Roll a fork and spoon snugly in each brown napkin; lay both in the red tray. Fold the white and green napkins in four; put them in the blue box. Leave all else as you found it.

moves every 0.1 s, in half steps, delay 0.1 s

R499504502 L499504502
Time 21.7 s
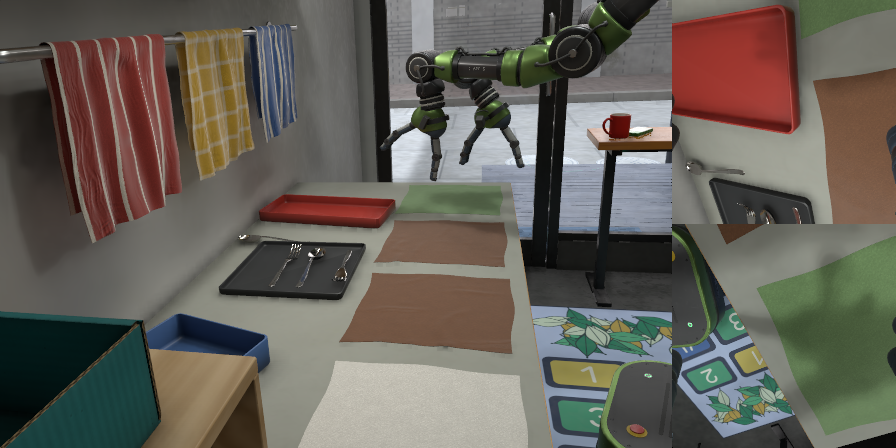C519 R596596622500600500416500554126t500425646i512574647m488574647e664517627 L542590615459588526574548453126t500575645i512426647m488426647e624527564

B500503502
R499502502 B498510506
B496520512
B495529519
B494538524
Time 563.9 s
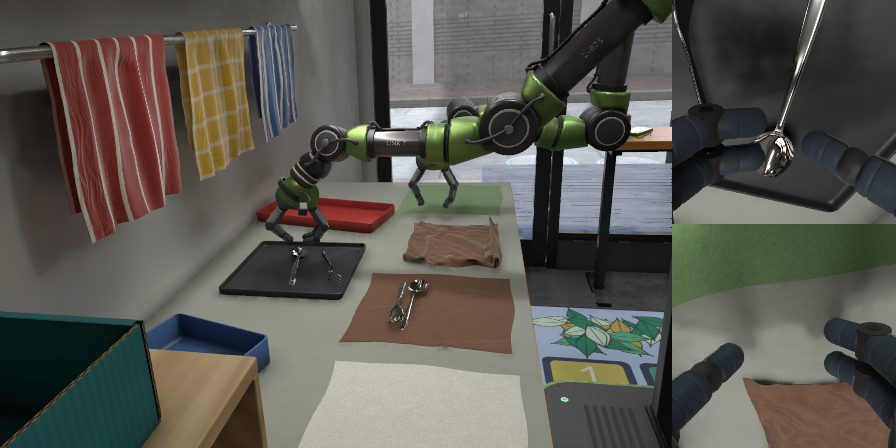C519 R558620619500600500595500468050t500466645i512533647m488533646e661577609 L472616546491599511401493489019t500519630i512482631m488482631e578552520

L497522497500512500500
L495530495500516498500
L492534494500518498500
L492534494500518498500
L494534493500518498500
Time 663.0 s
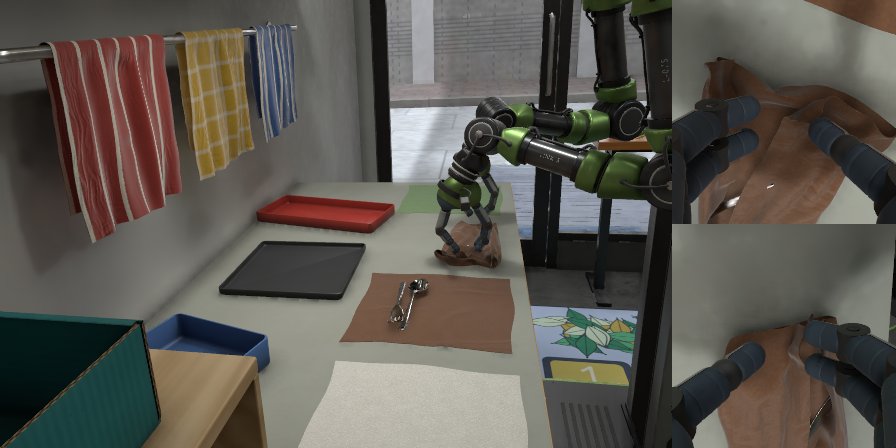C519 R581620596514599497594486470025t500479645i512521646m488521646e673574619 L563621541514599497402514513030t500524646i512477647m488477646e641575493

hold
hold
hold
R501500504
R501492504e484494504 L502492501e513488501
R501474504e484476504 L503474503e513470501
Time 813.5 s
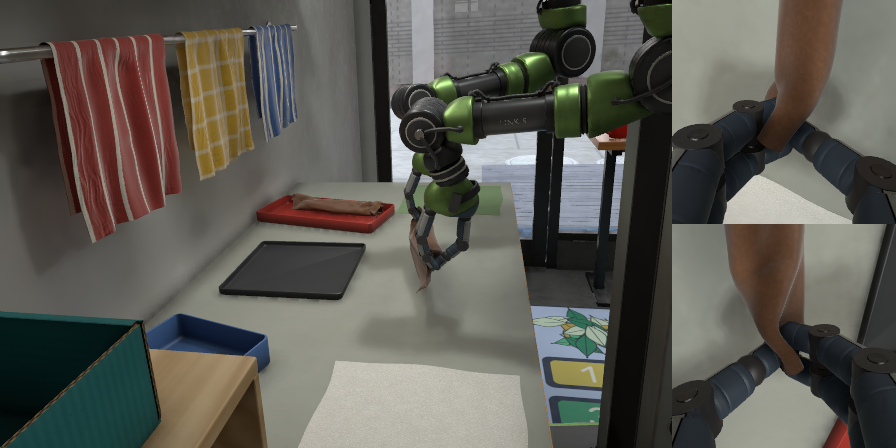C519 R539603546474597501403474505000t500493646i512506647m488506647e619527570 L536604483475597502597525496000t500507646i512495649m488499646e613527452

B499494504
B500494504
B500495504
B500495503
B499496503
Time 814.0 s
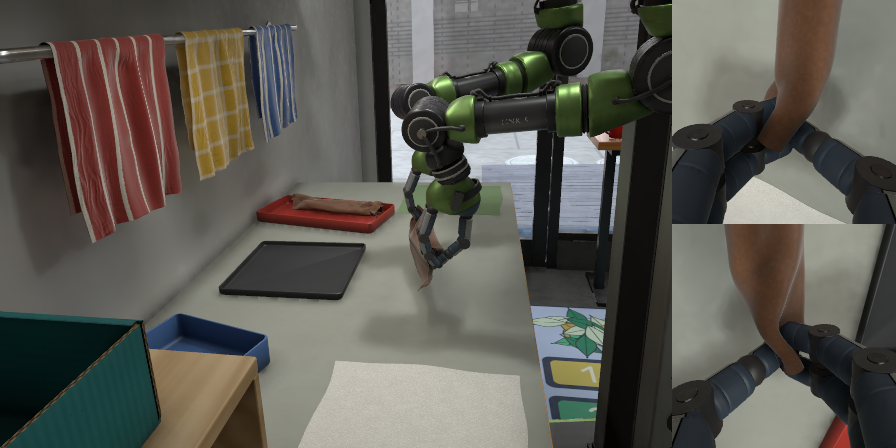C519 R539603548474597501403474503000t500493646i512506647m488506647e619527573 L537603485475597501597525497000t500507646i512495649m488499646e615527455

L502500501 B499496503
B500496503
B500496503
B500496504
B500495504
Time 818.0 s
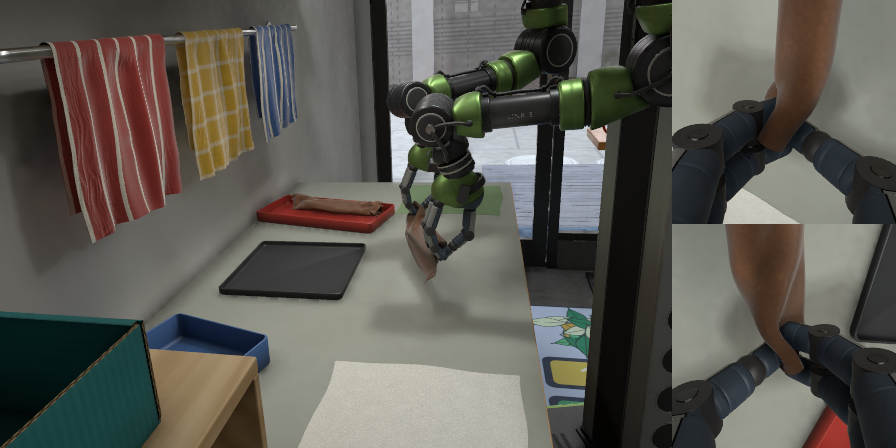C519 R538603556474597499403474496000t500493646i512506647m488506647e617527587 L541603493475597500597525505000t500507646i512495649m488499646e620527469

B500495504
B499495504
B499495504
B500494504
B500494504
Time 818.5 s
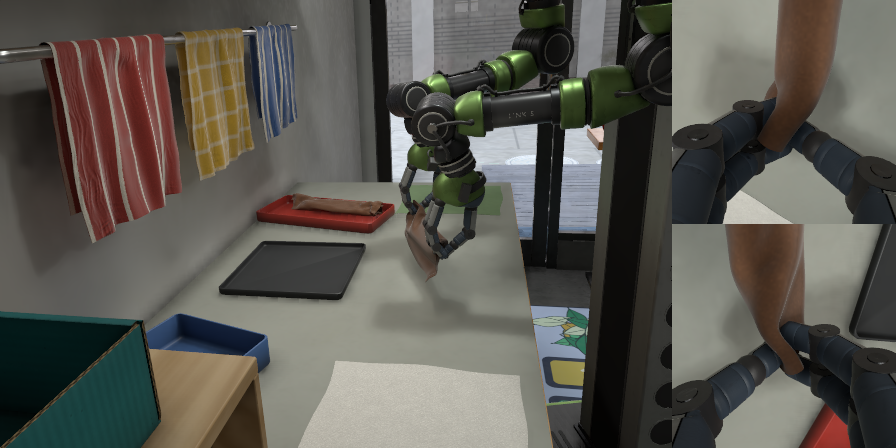C519 R538603558474597499404474495000t500493646i512506647m488506647e616527590 L542603495474597499597526506000t500507646i512495649m488499646e622527471

B499495504
B499495503
B500495503
B500495504
B500495504
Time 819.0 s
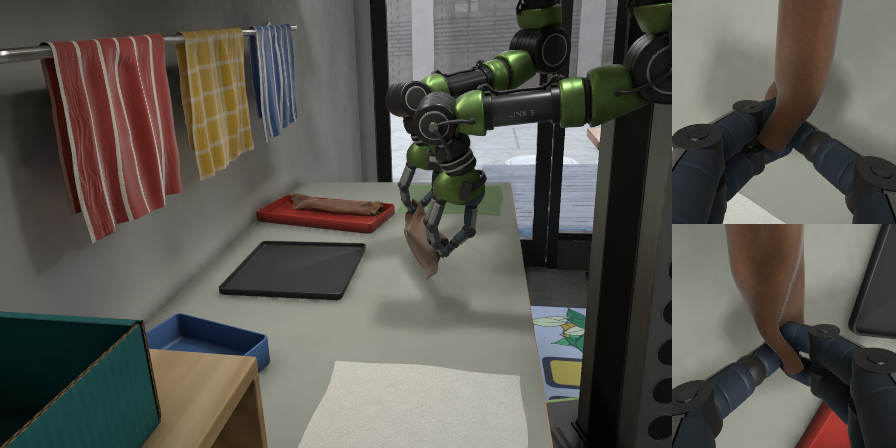C519 R538603559474597498404474493000t500493646i512506647m488506647e615527593 L542603496474597499596526507000t500507646i512495649m488499646e622527474

B499495503
B499496503
B500496503
B500496503
B500497503
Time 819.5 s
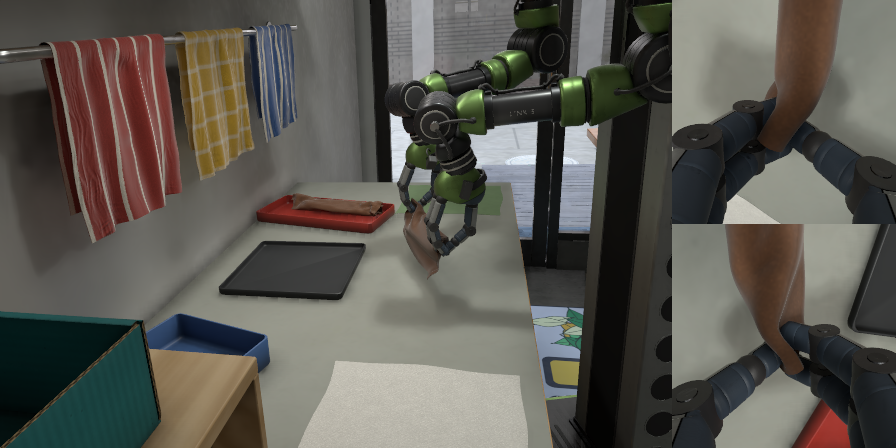C519 R538603561474597498404474492000t500493646i512506647m488506647e615527595 L543603498474597498596526509000t500507646i512495649m488499646e623527477

B500497502
B500497502
B499497502
hold
B500498501
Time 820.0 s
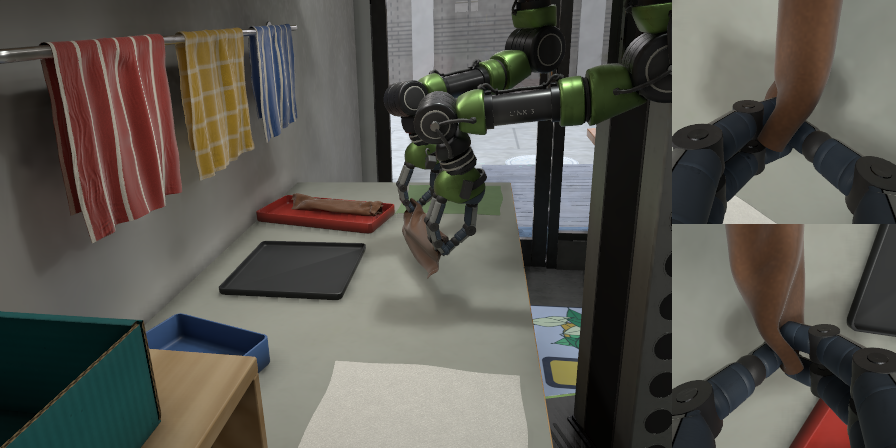C519 R537603562474597498404474491000t500493646i512506647m488506647e614527596 L543603499475597498596525509000t500507646i512495649m488499646e624527479

hold
B500499501
hold
hold
hold
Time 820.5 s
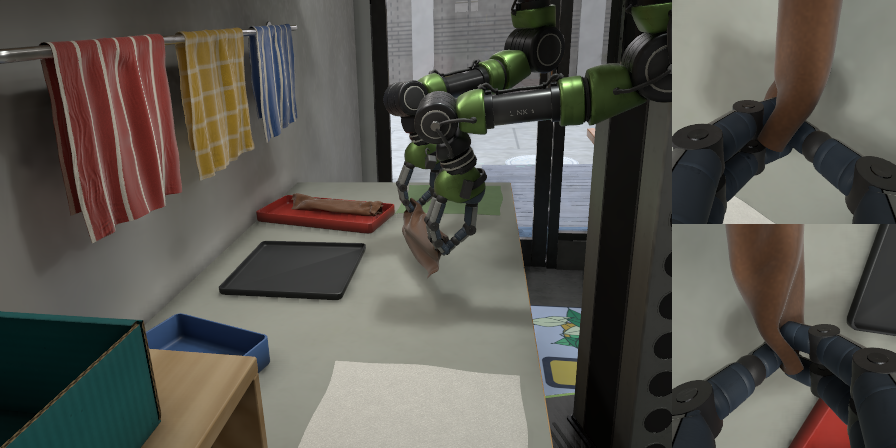C519 R537603562474597498404474491000t500493646i512506647m488506647e614527597 L543603499475597498596525510000t500507646i512495649m488499646e624527479

B500499501
hold
B500499501
B500498501
B500497501
B499498502
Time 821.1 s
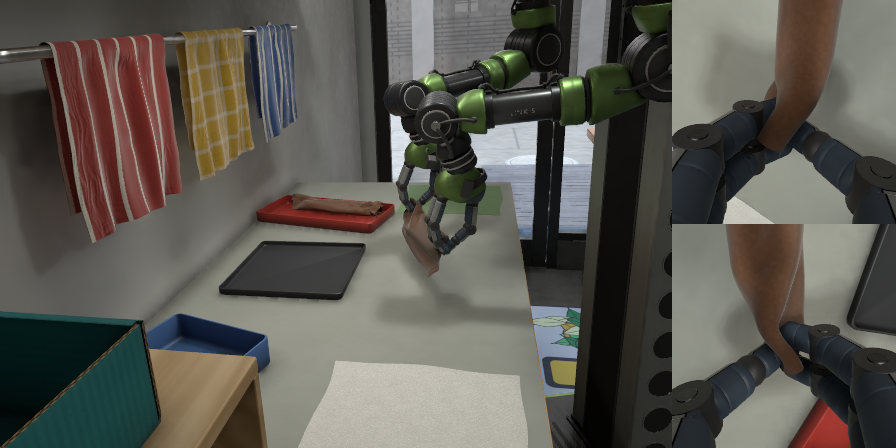C519 R537603562474597498404474491000t500493646i512506647m488506647e614527598 L543603499475597498596526510000t500507646i512495649m488499646e624527480

B499498502
B500497502
B500496502
B500496503
B500496503
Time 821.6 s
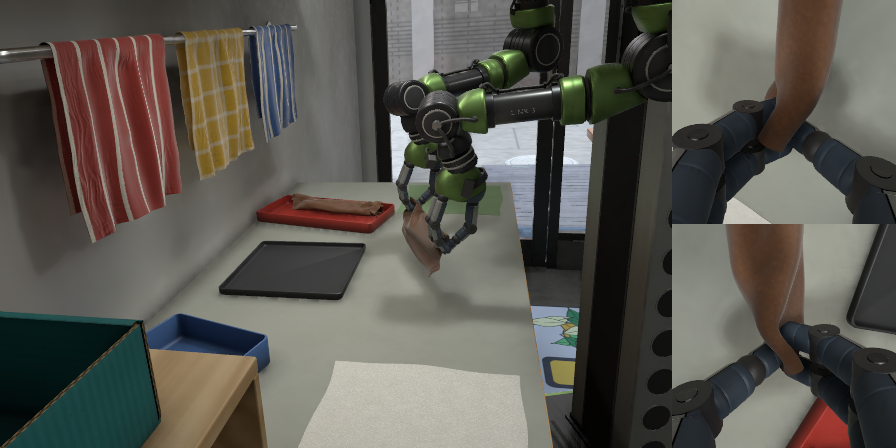C519 R537603563474597497404474490000t500493646i512506647m488506647e613527599 L544603500475597498596526511000t500507646i512495649m488499646e625527481

B500496503
B499496503
B499495503
B499495504
B500495504
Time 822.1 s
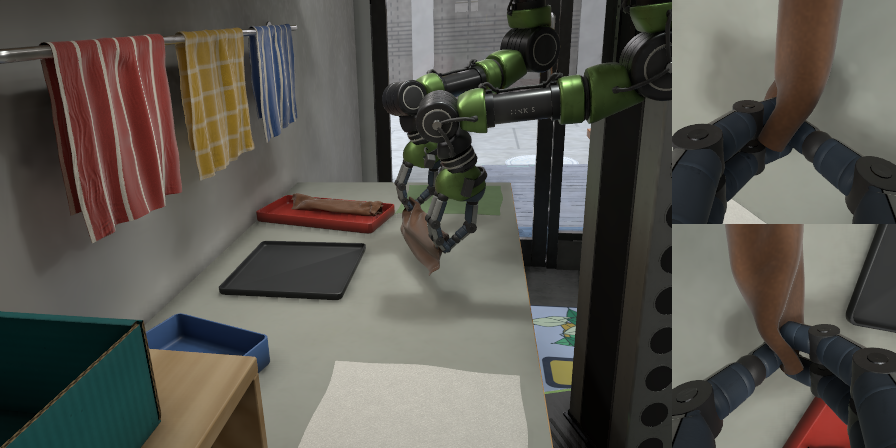C519 R537603564474597497404474489000t500493646i512506647m488506647e613527601 L544603502475597498596525512000t500507646i512495649m488499646e625527484

B500495504
B500495504
B499495504
B499495503
B499494503
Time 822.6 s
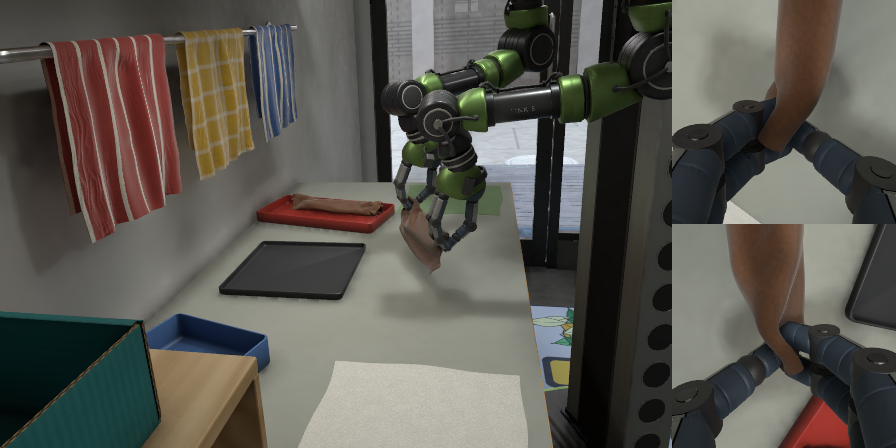C519 R536603566475597497404474487000t500493646i512506647m488506647e611527604 L544603503475597497596525513000t500507646i512495649m488499646e626527486

B500494504
B500495504
B500495504
B499495504
B499495504
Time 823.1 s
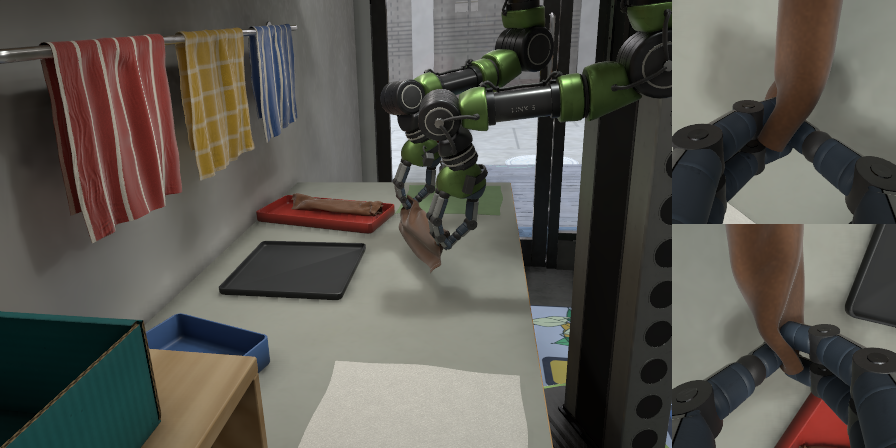C519 R536603568475597496404474486000t500493646i512506647m488506647e611527607 L545603505475597497596526515000t500507646i512495649m488499646e627527489

B500495503
B500495503
B499496503
B499496503
B500496503
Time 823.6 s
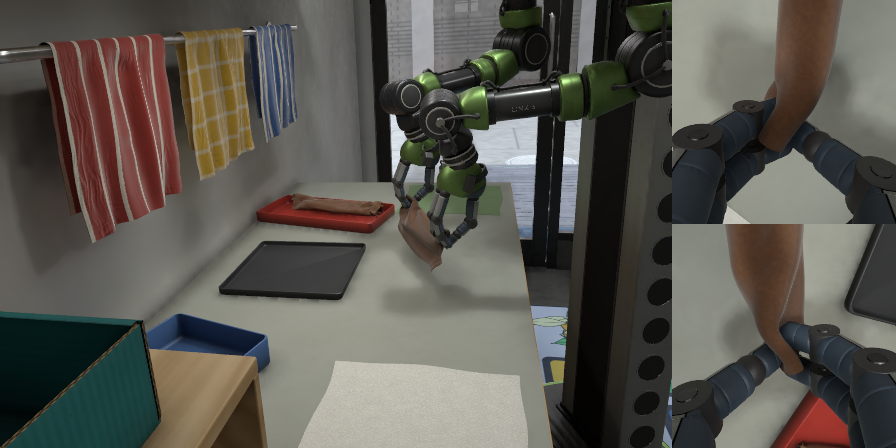C519 R536603569475597496405474485000t500493646i512506647m488506647e610527609 L546603507475597496595526516000t500507646i512495649m488499646e628527492

B500496503
B500496503
B500497503
B500497502
B499497501
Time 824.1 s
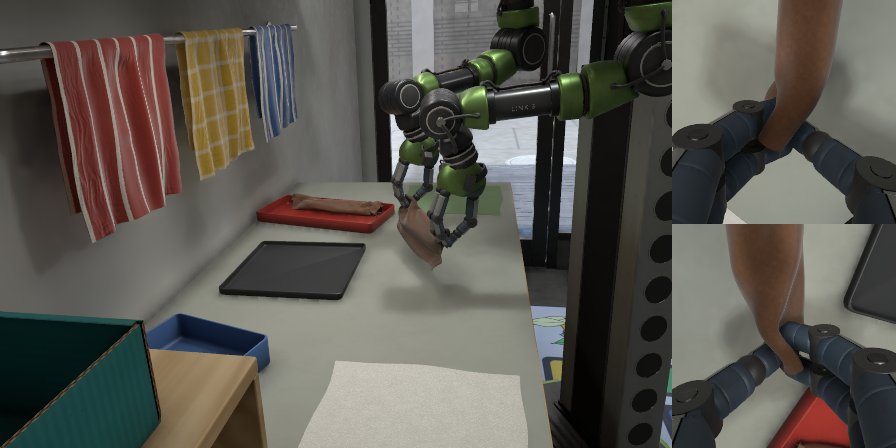C519 R535603570475597496405474484000t500493646i512506647m488506647e609527611 L546603508475597496595526517000t500507646i512495649m488499646e628527494

B499498501
B500499502
B500499502
hold
hold
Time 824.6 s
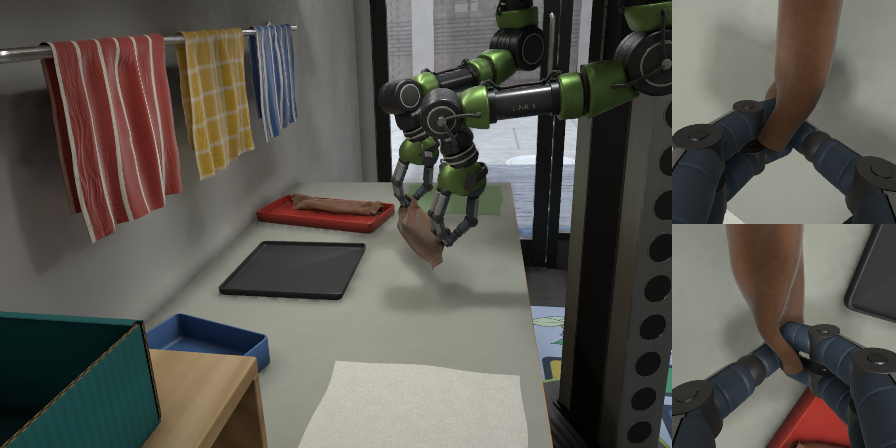C519 R535603571475597495405474483000t500493646i512506647m488506647e609527612 L546603508475597496595526517000t500507646i512495649m488499646e628527495

B500499500
hold
hold
hold
B500499501
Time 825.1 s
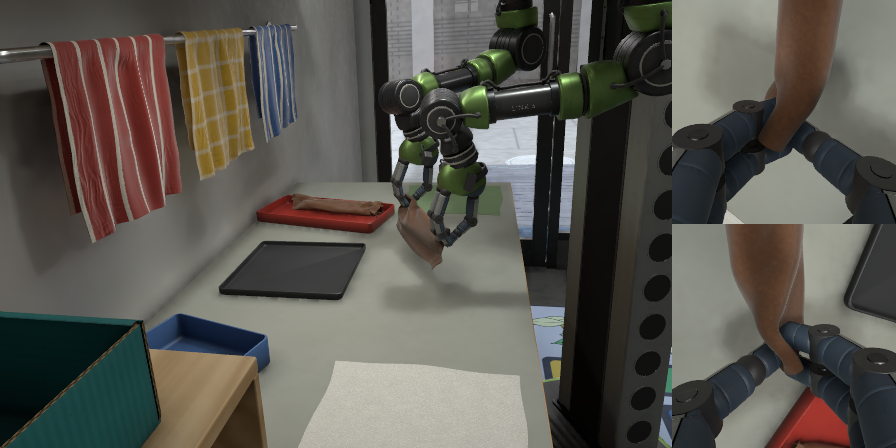C519 R535603571475597495405474483000t500493646i512506647m488506647e609527612 L546603509475597496595526518000t500507646i512495649m488499646e628527495

B500498502
B500497502
B500497502
B500497502
B500497502
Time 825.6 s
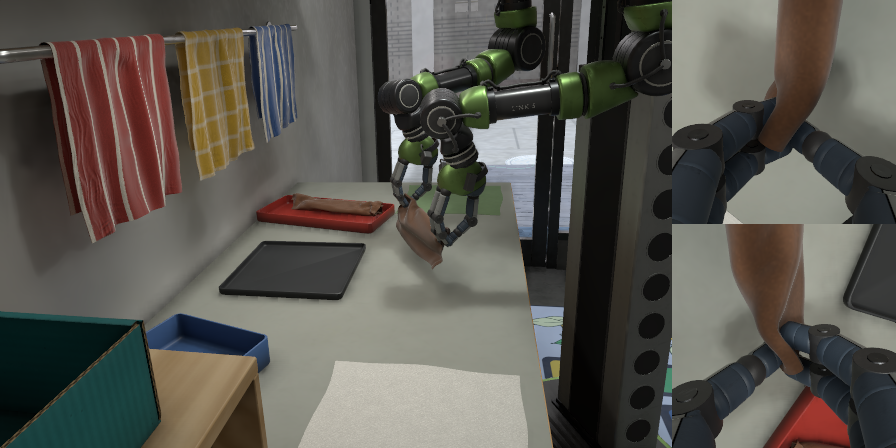C519 R535603571475597495405474483000t500493646i512506647m488506647e608527613 L546603509475597496595526518000t500507646i512495649m488499646e629527497

B499497502
B499496503
B500496503
B500496503
B499496503
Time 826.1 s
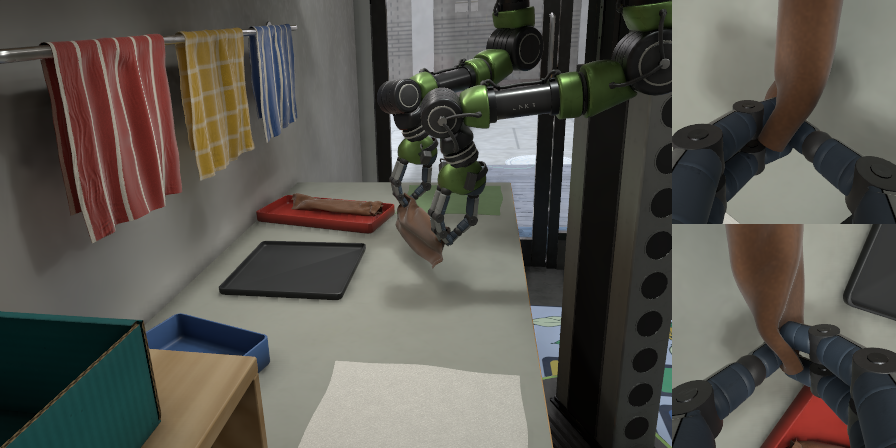C519 R535603572475597495405474482000t500493646i512506647m488506647e607527615 L547603510475597496595526519000t500507646i512495649m488499646e629527499

B499495503
B500495504
B500495504
B500495504
B499495504
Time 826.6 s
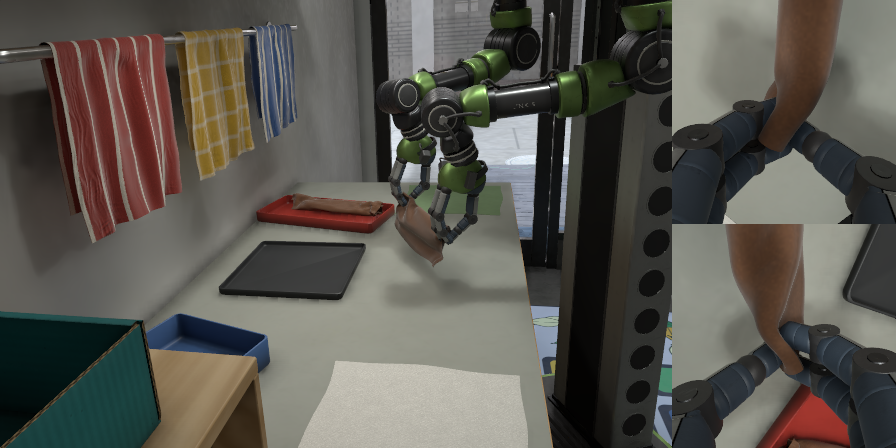C519 R534603574475597495405474480000t500493646i512506647m488506647e606527617 L547603512475597495595526520000t500507646i512495649m488499646e629527501

B499494504
B500494503
B500495504
B499495504
B499495504
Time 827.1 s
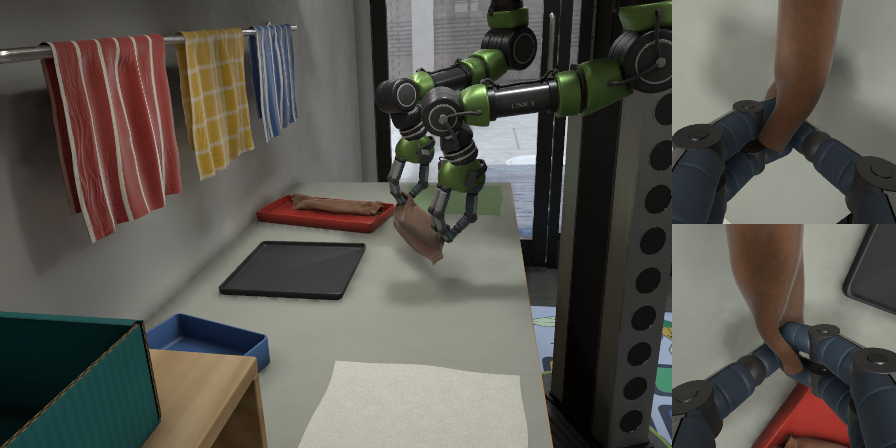C519 R534603575475597494406474479000t500493646i512506647m488506647e605527620 L547603514475597495594526521000t500507646i512495649m488499646e630527504

B500495504
B500495504
B500495503
B499495503
B499495503
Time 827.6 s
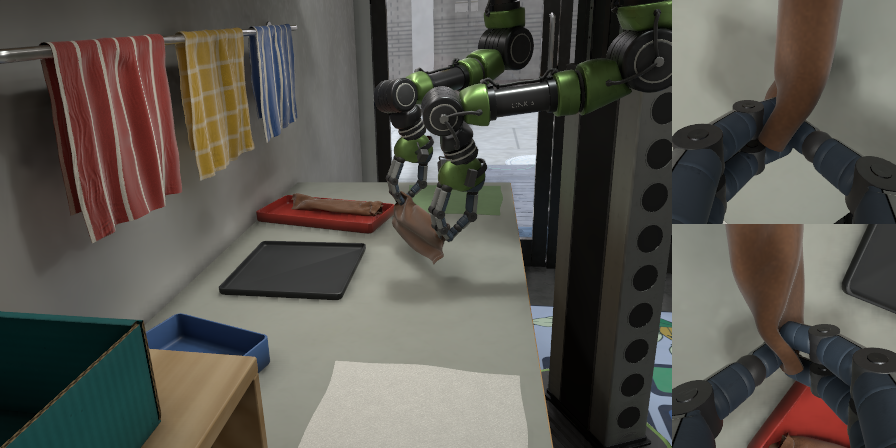C519 R533603577475597494406474478000t500493646i512506647m488506647e604527622 L548603515475597495594526523000t500507646i512495649m488499646e630527507

B500496503
B500496503
B499496503
B499496503
B500497502
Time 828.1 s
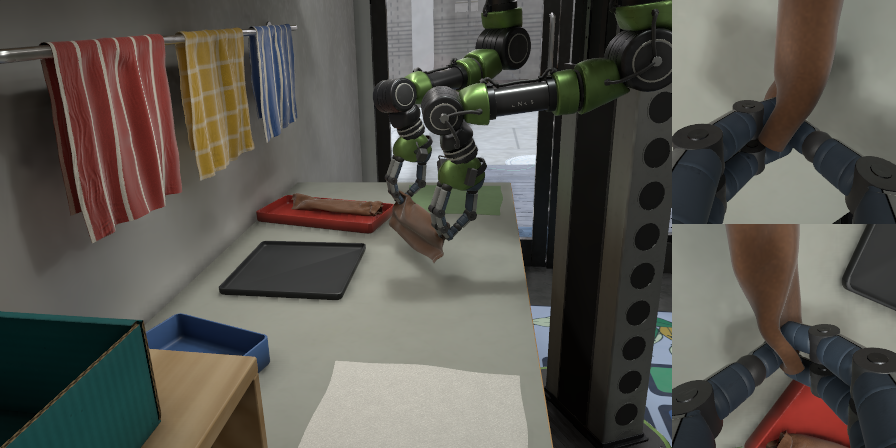C519 R533603578475597494406474477000t500493646i512506647m488506647e603527624 L548603517475597494594525524000t500507646i512495649m488499646e631527509

B500497502
hold
B500498502
B500498502
hold
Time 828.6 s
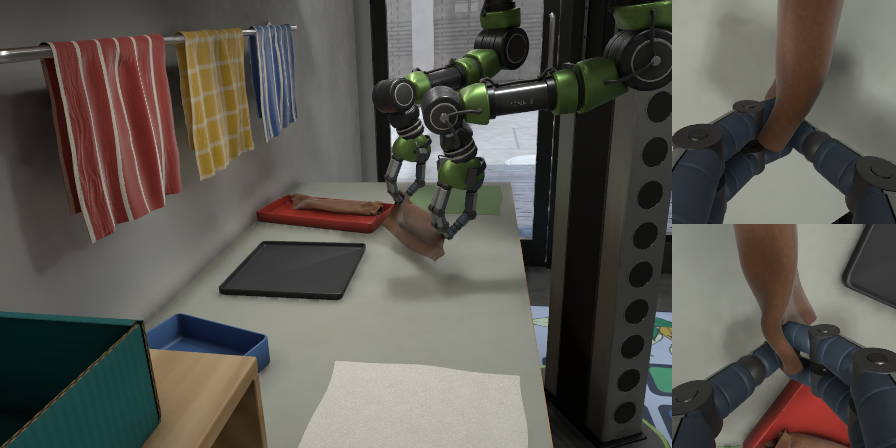C519 R532603579475597494406474476000t500493646i512506647m488506647e602527626 L548603518475597494593526525000t500507646i512495649m488499646e631527511

B500499500
hold
hold
B500499501
hold
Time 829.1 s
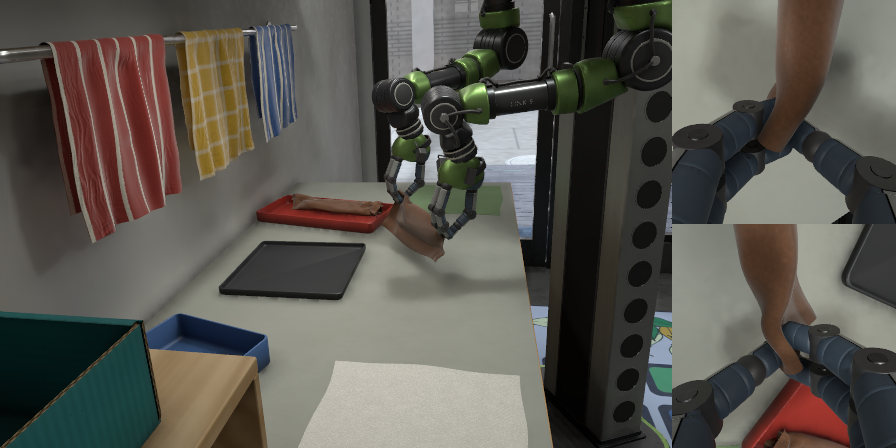C519 R532603579475597494406474476000t500493646i512506647m488506647e602527626 L548603518475597494593526525000t500507646i512495649m488499646e631527511

hold
B500499501
B500498501
B499498502
B499497502
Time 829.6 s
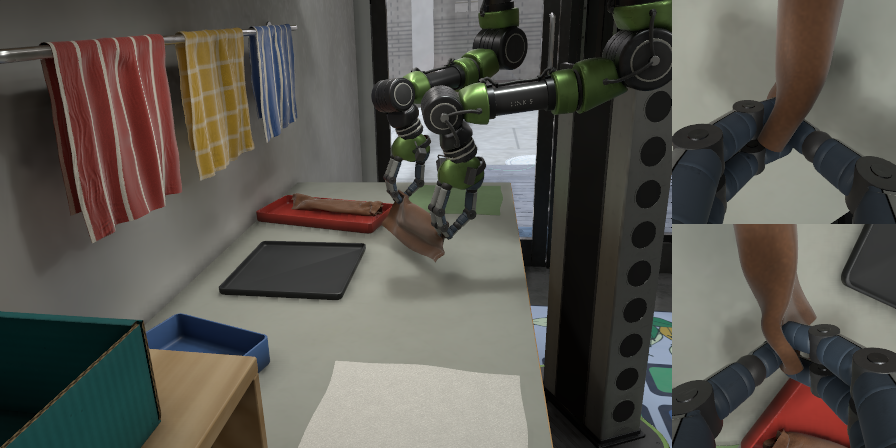C519 R532603580475597493407474475000t500493646i512506647m488506647e602527627 L548603518475597494593525525000t500507646i512495649m488499646e631527512

B500497502
B500496503
B499496504
B499495504
B499495503
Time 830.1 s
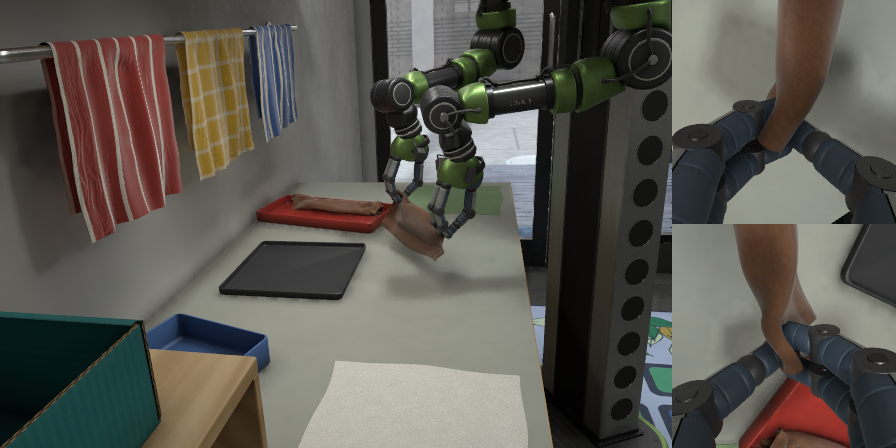C519 R531603580475597493407474475000t500493646i512506647m488506647e601527628 L548603519475597494593525526000t500507646i512495649m488499646e632527513

B499495503
B499495504
B500495504
B500495503
B500496503
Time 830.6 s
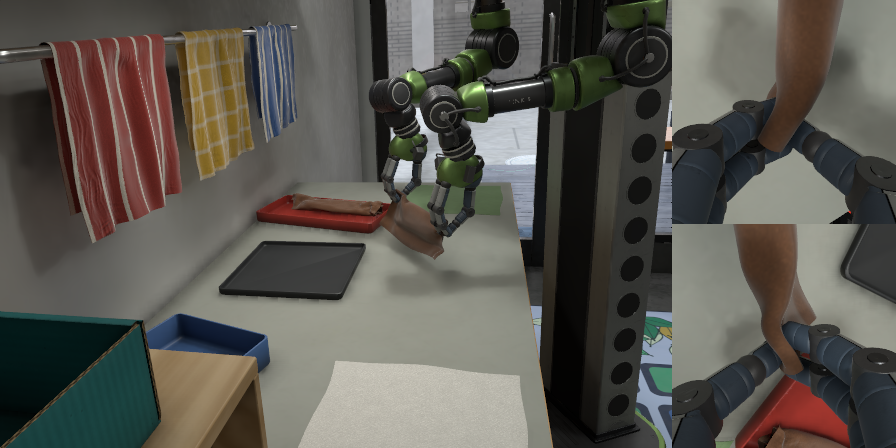C519 R531603582475597493407474474000t500493646i512506647m488506647e601527631 L548603521475597493593525527000t500507646i512495649m488499646e634527516

B500496503
B500496503
B500496503
B500495503
B500495504
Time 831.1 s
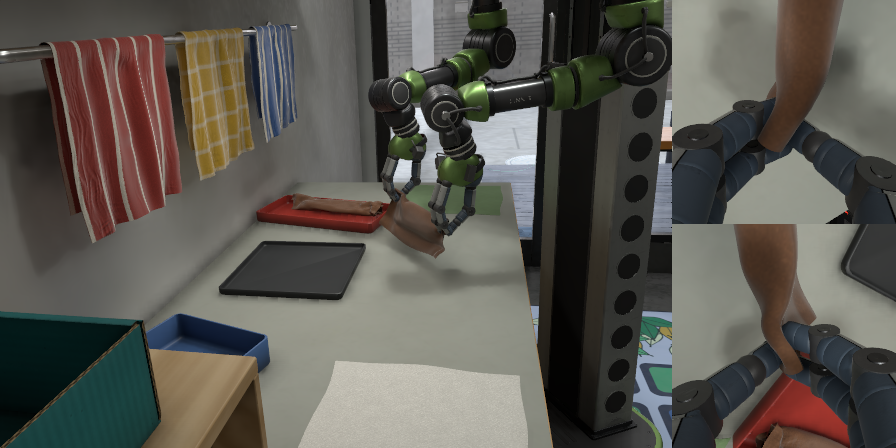C519 R530603583475597492407474472000t500493646i512506647m488506647e600527634 L549603523475597493592526529000t500507646i512495649m488499646e634527519

B499495504
B499495504
B500494503
B500495503
B499495504
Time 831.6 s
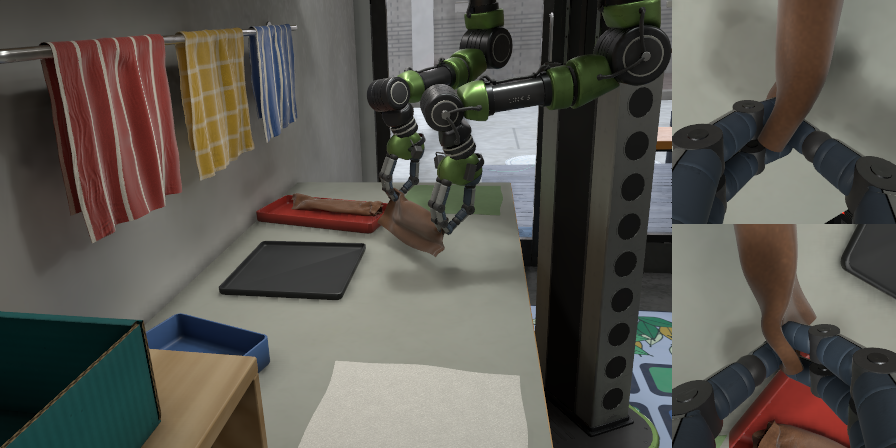C519 R530603585476597492408474471000t500493646i512506647m488506647e598527636 L549603525475597493592526530000t500507646i512495649m488499646e634527522

B499495504
B500495503
B500496503
B500496503
B499496503
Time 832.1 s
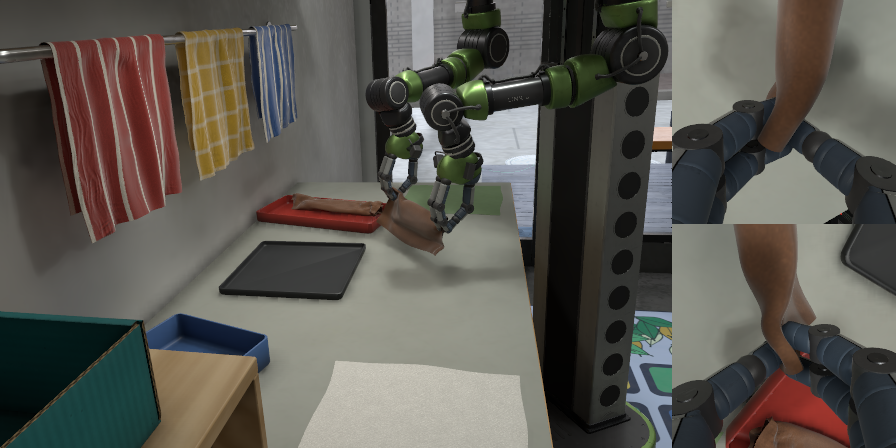C519 R529603586476597492408474470000t500493646i512506647m488506647e597527638 L549603526476597492592526531000t500507646i512495649m488499646e635527525

B499496503
B500497503
B500497502
B500497502
hold
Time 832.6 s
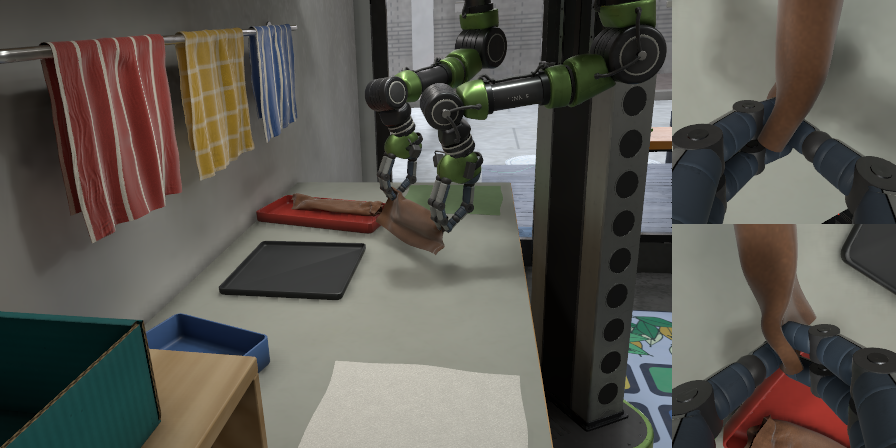C519 R529603587476597492409474469000t500493646i512506647m488506647e596527640 L549603527476597492591526532000t500507646i512495649m488499646e635527527

B500498501
hold
B500499501
hold
B500499501
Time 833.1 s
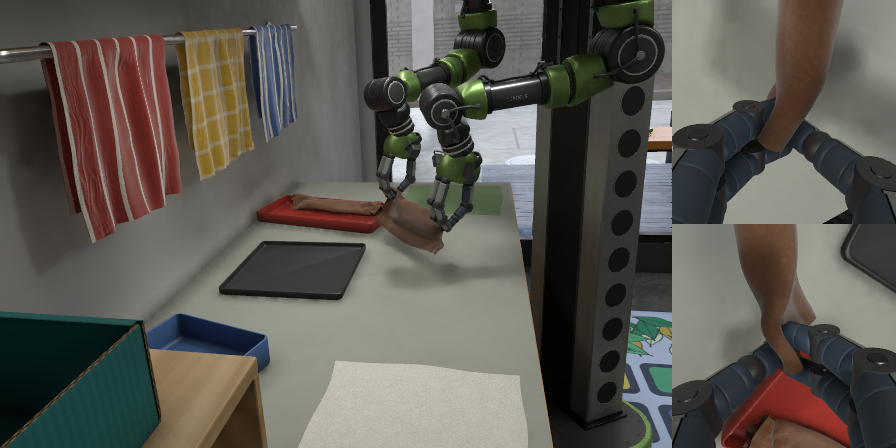C519 R528603588476597491409474468000t500493646i512506647m488506647e595527641 L549603528476597492591526532000t500507646i512495649m488499646e635527528

hold
hold
B499499501
B499498502
B500497502
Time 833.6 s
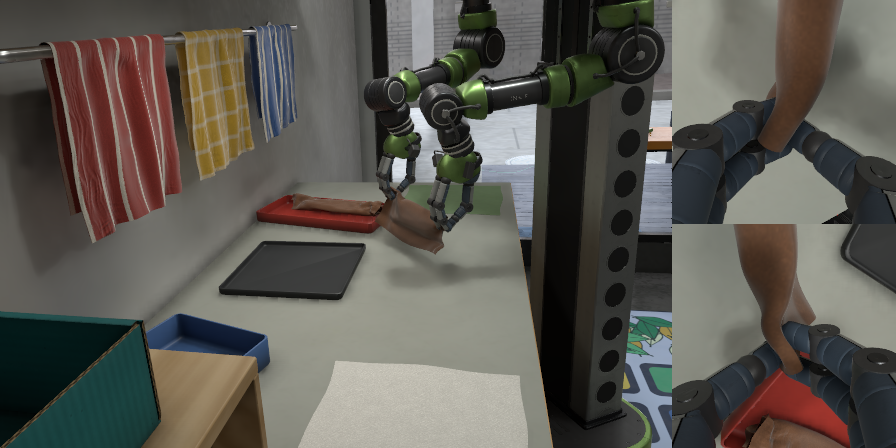C519 R528603588476597491409474468000t500493646i512506647m488506647e595527641 L549603528476597492591525533000t500507646i512495649m488499646e635527528

B500496502
B500495503
B500495503
B499495503
B499495504
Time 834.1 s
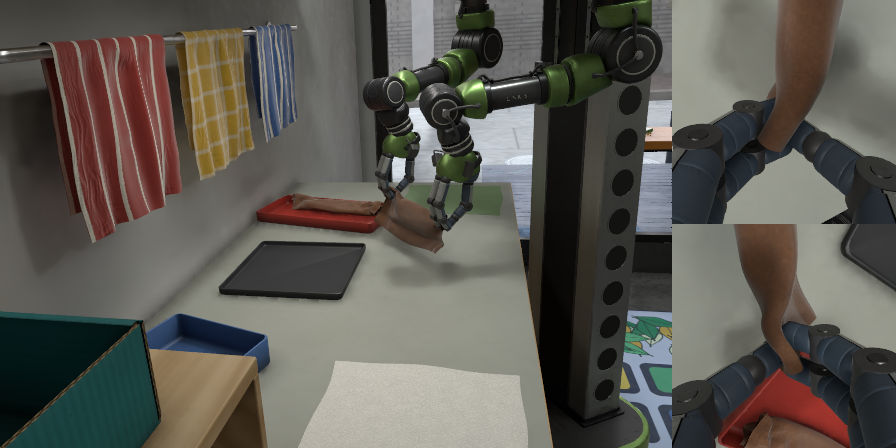C519 R528603589476597491409474467000t500493646i512506647m488506647e594527643 L549603530476597492591526534000t500507646i512495649m488499646e635527531

B500495504
B500496504
B499496504
B499495503
B500495503
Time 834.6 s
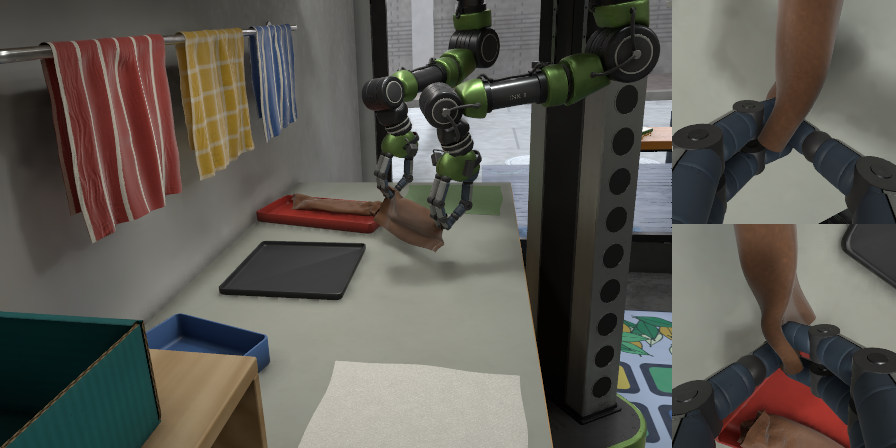C519 R527603590476597491410474466000t500493646i512506647m488506647e593527645 L550603531476597491590525535000t500507646i512495649m488499646e635527533

B500497502
B500497502
hold
B500499501
hold
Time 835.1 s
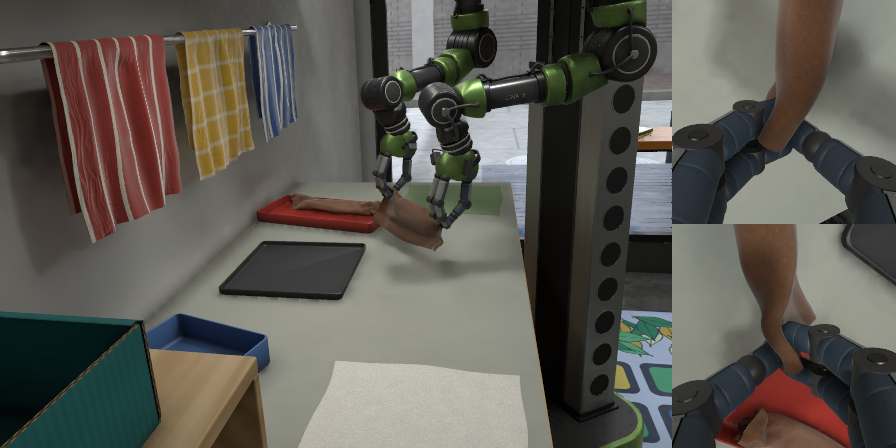C519 R527603591476597491410474465000t500493646i512506647m488506647e592527647 L550603532476597491590526536000t500507646i512495649m488499646e635527535

hold
R502500501 L502500501
R502500501 L502500501
hold
hold
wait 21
